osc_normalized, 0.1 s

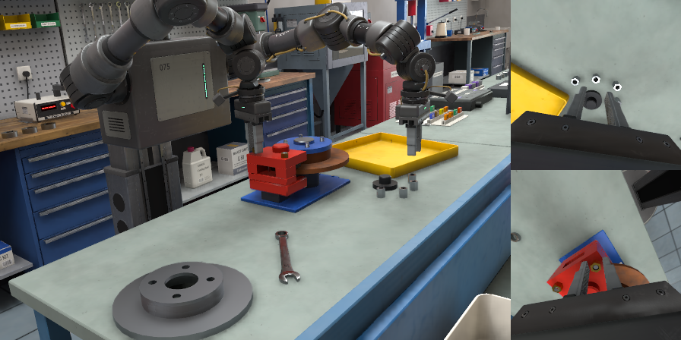R 376 1 146, 0 0 -100, -94 34 0, 26. L 683 268 112, 0 0 -100, 14 -99 0, 34. Base. Camera 1211 -940 459, -64 71 -29, 76 65 -7

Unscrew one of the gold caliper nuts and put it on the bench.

[0.000, 0.000, 0.000, 0.000, 0.000, 0.000, 0.86, 0.000, 0.000, 0.000, 0.000, 0.000, 0.000, 0.38, 0.000, 0.000, 0.000]
